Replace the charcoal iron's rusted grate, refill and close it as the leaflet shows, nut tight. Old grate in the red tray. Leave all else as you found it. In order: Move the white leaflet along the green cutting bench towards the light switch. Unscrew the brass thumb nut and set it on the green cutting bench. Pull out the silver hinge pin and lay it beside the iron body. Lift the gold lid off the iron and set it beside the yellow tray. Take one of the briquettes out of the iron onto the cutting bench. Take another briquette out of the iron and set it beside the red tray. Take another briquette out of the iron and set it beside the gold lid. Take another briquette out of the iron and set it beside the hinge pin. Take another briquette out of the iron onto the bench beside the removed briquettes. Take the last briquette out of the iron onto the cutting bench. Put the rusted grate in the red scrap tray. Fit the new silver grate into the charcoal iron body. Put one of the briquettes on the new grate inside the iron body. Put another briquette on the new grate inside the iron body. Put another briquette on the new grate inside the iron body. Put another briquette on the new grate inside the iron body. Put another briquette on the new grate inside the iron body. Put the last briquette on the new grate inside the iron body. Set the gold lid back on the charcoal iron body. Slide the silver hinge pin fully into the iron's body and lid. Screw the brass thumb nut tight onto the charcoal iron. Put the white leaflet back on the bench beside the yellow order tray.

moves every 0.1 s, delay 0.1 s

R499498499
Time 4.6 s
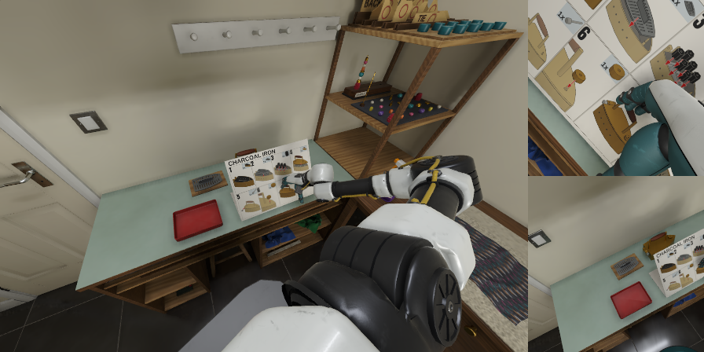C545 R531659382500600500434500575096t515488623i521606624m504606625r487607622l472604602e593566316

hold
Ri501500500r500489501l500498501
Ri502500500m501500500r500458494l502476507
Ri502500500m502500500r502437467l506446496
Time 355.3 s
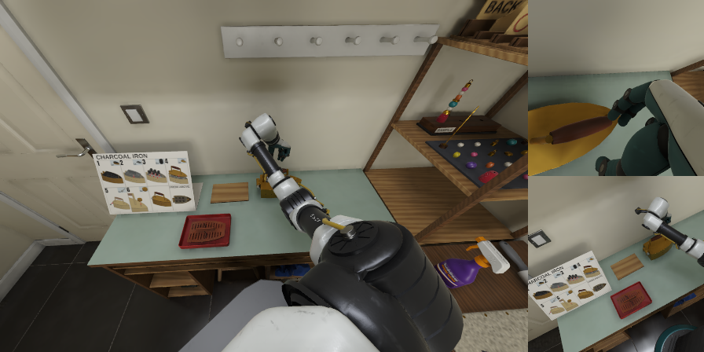C545 R508627408496599483564515575044t515517625i524575626m506576625r490540566l479539559e519604327

R440461511503490511500t501510499i500494499m500495499r500500498l500500498
R441462511504489511500t500501500i500500499m500499500r500500501l501500500
R441461510505489511500i500502500r500500501
R443460509506489511500l500500501
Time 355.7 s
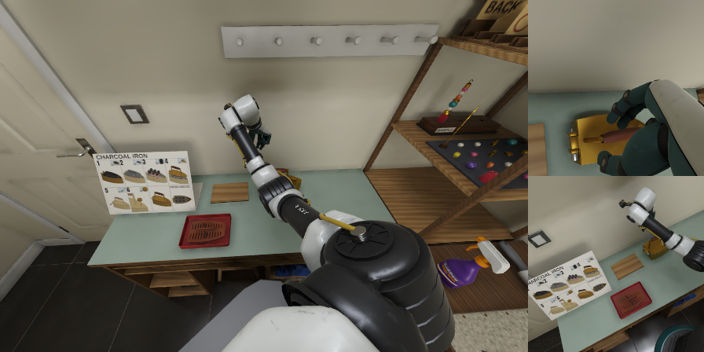C545 R484613413485598486551520584035t515522624i524572625m506573625r490540566l479539559e504594331

R444459508507489511500m500501500
R447459507508489511500
R451462505508490510500
R462469503506492508500
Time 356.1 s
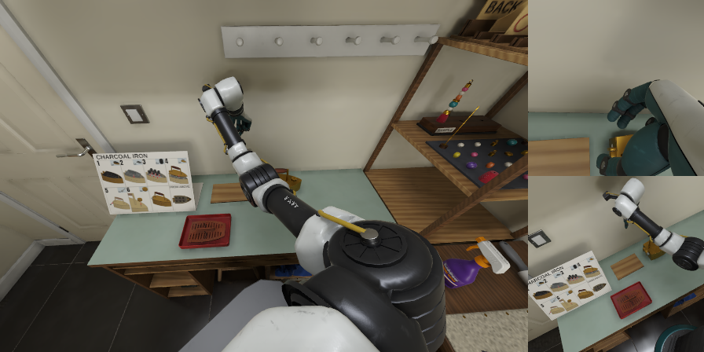C545 R463598416473596491536519592040t515520624i524574625m506574625r490540566l478539559e493584332

R474478501504495505500
R487488500503498503500
hold
hold
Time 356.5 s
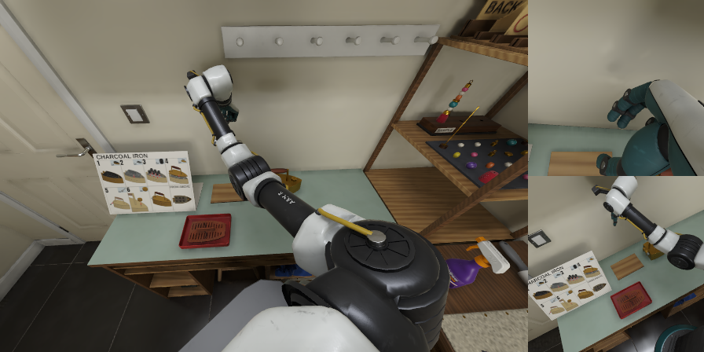C545 R454591418468594494529516594040t515520624i524574625m506574625r490540566l478539559e490580331

hold
hold
hold
R500498497
hold
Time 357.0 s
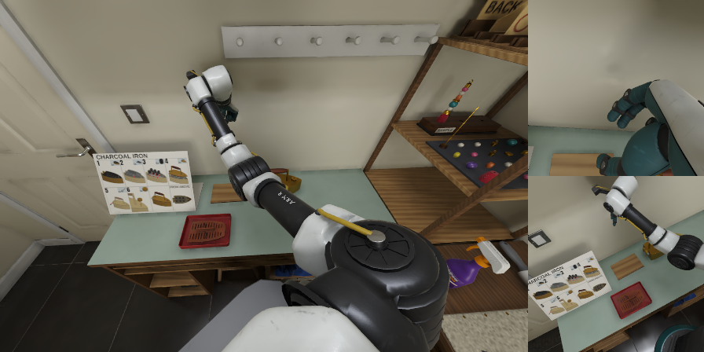C545 R454591418467594494529516594040t515520624i524574625m506574625r490540566l478539559e490581331

hold
R500497498
hold
hold
hold
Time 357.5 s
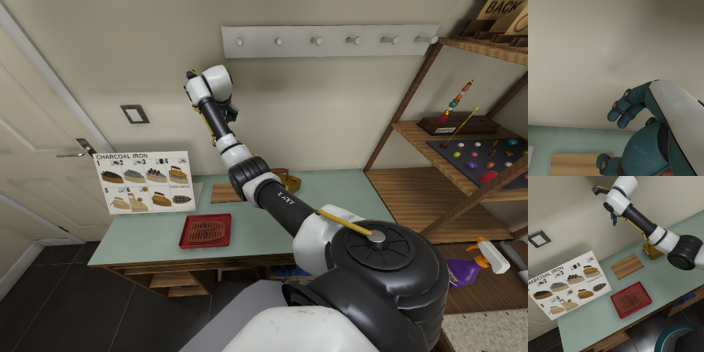C545 R454591417467594494529516594040t515520624i524574625m506574625r490540566l478539559e490581331

B504503503
B512508509
B521515515
B528520521
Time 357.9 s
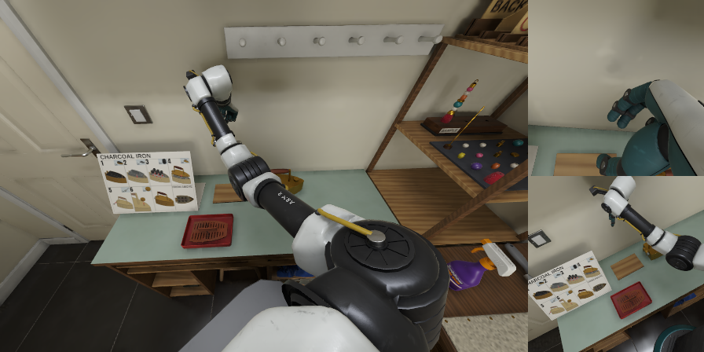C545 R453590417467594495529515594040t515520624i524574625m506574625r490540566l478539559e487580332

B534525525
R496500500 B539528529
B543531531
B544532532
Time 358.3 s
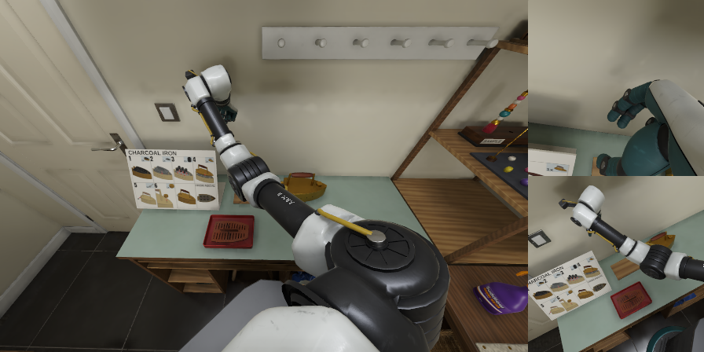C545 R453591417467594494529516594040t515520624i524574625m506574625r490540566l478539559e489580331

B542531531
B539529530
B534525526
B529521522
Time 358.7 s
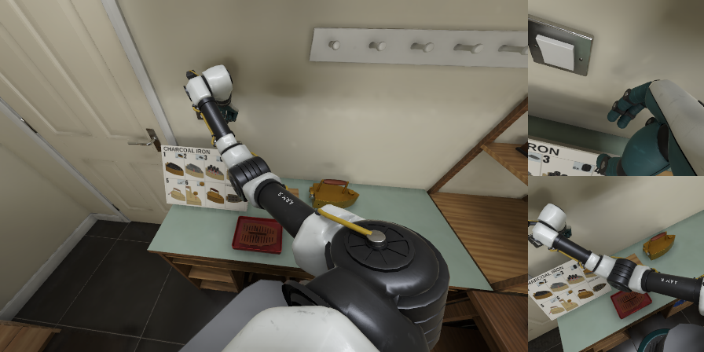C545 R454591417468594494529516594040t515520624i524574625m506574625r490540566l478539559e492581331

B521515516
B513509510
hold
hold
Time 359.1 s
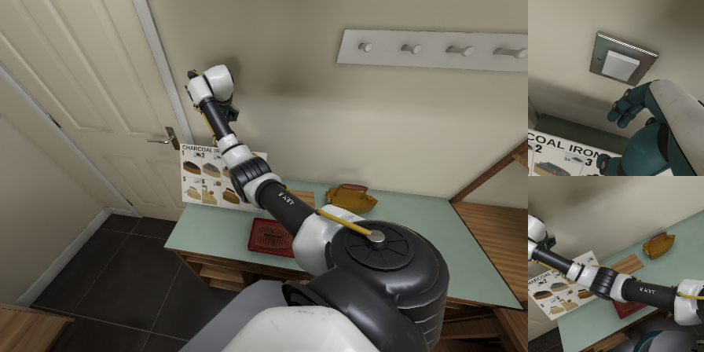C545 R455591417468594494529515594040t515520624i524574625m506574625r490540566l478539559e493581331

hold
hold
hold
hold
